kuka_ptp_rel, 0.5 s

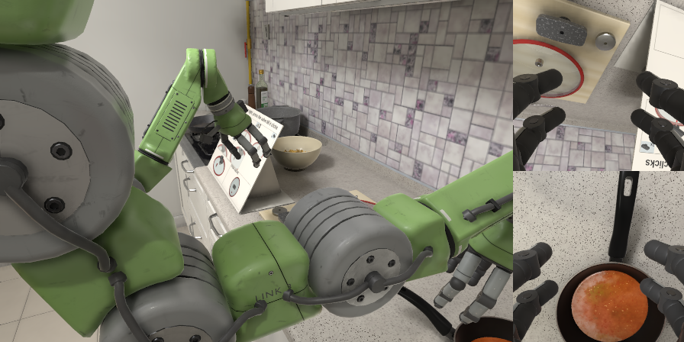R joints 20 20 64 24 124 161 79, 557 -312 1046, -9 27 -96, 96 27 -1, 75, tips 18 -45 147, 18 45 146, -18 45 146, -18 -45 146. L joints 0 -10 66 86 121 147 30, 552 199 1134, 48 0 -88, 0 100 0, 60, tips 18 38 146, 18 -37 146, -18 -37 146, -18 38 146. Torso joints 785. Base. Camera 65 -438 1429, 57 72 -39, 78 -63 -3

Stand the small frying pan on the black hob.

R: PTP_REL {A1 6.78, A2 26.72, A3 -36.40, A4 -5.62, A5 21.84, A6 -7.66, A7 5.32}
R: GRIP(74.5)
L: PTP_REL {A1 0.11, A2 -0.11, A3 0.25, A4 0.17, A5 -0.35, A6 0.54, A7 -0.48}
L: GRIP(60.2)
SET_torso({t1 -1.3})
